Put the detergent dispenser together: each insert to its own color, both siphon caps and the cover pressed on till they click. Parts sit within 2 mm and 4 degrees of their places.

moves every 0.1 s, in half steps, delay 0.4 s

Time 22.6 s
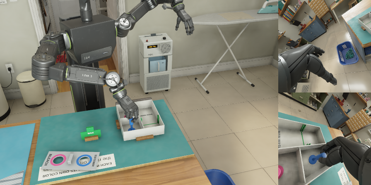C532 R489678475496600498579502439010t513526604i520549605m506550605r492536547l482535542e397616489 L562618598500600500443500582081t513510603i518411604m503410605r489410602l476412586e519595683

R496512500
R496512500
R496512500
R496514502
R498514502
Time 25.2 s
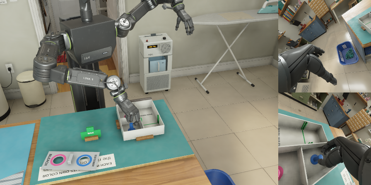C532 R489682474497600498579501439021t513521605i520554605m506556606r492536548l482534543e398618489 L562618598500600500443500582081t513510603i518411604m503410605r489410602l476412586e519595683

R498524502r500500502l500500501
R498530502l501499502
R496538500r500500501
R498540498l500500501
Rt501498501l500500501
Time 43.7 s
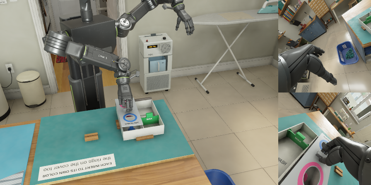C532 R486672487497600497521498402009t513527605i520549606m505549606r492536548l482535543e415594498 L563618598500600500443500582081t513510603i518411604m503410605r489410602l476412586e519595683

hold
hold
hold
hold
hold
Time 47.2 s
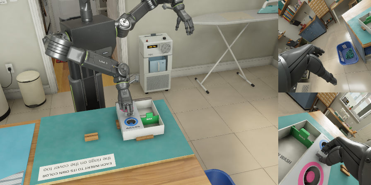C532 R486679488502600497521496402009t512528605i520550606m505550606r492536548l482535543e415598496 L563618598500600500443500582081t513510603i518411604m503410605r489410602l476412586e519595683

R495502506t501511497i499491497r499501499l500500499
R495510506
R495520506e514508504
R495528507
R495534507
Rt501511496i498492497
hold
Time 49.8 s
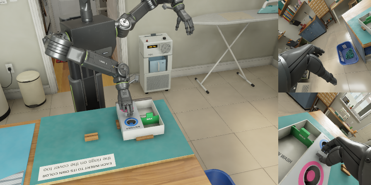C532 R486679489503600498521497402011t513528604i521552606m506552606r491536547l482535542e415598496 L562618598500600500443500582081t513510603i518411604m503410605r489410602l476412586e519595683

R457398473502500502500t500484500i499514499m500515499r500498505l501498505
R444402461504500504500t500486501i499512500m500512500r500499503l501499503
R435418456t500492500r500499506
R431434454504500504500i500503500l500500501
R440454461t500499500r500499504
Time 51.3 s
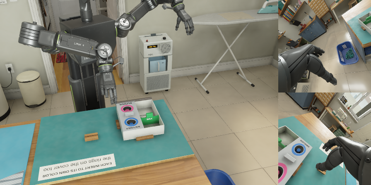C532 R469651477500600500521500402050t512508605i520570605m506570606r491534555l482533549e391584497 L563618598500600500443500582081t513510603i518411604m503410605r489410602l476412586e519595682

hold
hold
hold
hold
hold
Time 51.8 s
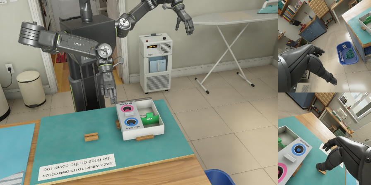C532 R469651477500600500521500402050t512508605i520570605m506570606r491534555l482533550e391584497 L562618598500600500443500582081t513510603i518411604m503410605r489410602l476412586e519595682

done
